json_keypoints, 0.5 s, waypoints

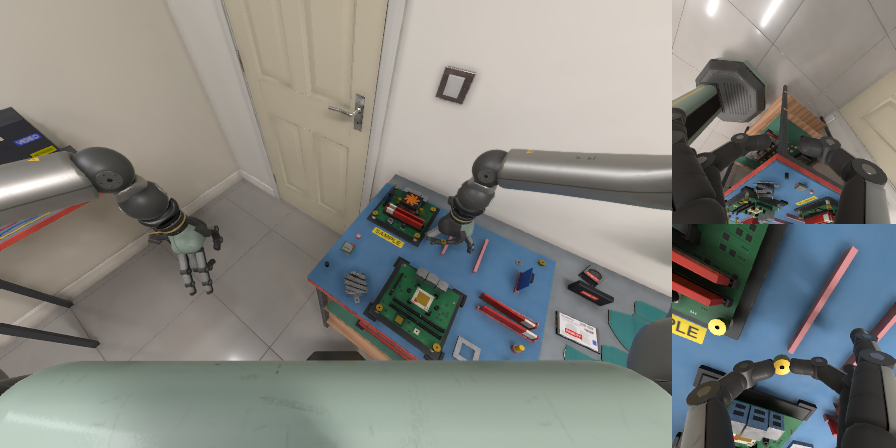R 501 -348 66, 1 -6 -100, -6 -100 6, 13, tips 0 -18 128, 23 80 144, 0 13 130, -23 78 145. L 419 332 136, -1 -18 -98, 100 1 -1, 27, tips 0 24 129, 23 -102 129, 0 -21 130, -23 -102 129. Base. Head 0 54. Camera 128 0 693, 58 0 -81, 0 -100 0
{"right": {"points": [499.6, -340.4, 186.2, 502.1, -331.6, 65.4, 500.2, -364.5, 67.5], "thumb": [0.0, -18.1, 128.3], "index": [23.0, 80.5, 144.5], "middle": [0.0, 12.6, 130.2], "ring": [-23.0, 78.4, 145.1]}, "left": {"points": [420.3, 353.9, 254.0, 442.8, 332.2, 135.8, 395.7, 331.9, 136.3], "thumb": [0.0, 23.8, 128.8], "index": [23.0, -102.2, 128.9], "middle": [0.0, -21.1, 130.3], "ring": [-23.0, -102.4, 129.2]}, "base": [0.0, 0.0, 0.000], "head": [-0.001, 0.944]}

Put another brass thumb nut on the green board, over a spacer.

{"right": {"points": [442.2, -228.4, 184.0, 442.5, -224.8, 63.6, 445.1, -244.7, 64.7], "thumb": [0.0, -13.7, 126.4], "index": [23.0, 80.9, 144.3], "middle": [0.0, 4.7, 126.2], "ring": [-23.0, 77.6, 145.5]}, "left": {"points": [420.1, 354.6, 253.9, 442.8, 332.9, 135.7, 395.5, 332.6, 136.1], "thumb": [0.0, 23.9, 128.8], "middle": [0.0, -21.0, 130.4], "ring": [-23.0, -102.3, 129.3]}, "base": [0.0, 0.1, 0.001]}
